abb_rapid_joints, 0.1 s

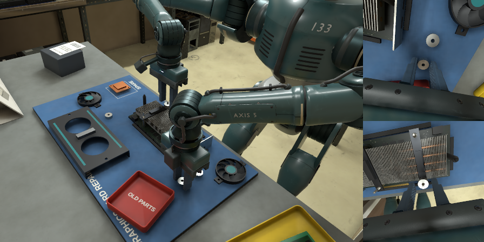R joints 101 57 -101 124 -86 85 66, 371 -213 76, 0 0 -100, 0 -100 0, 34. L joints 98 6 -111 70 105 -74 56, 520 5 27, 0 1 -100, 7 100 1, 27. Torso joints 300. Base. Camera 833 283 544, -57 -53 -63, -71 70 5
T_ROB_R: MoveAbsJ [101.2,57.0,-100.9,124.0,-85.9,85.5,66.4], vmax, fine, tool0;
T_ROB_R: g_MoveTo 34.1;
T_ROB_L: MoveAbsJ [98.3,6.3,-111.4,70.0,105.2,-74.3,55.8], vmax, fine, tool0;
T_ROB_L: g_MoveTo 26.7;
Set_torso [299.8];
Set_base [0.0,0.0,0.0];

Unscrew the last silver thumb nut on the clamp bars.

T_ROB_R: MoveAbsJ [100.9,56.9,-101.8,124.0,-86.5,84.7,97.2], vmax, fine, tool0;
T_ROB_L: MoveAbsJ [98.3,6.3,-111.4,69.9,105.1,-74.2,55.8], vmax, fine, tool0;
Set_torso [300.7];
